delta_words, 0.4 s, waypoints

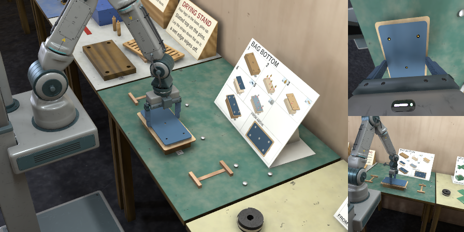R -44 1027 1340, -1 100 0, 90 1 45, 105. Base. Camera 1090, 0 60 80, 100 0 0

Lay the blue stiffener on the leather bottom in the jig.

R down 7 tipaway 0 close 10 B500500500
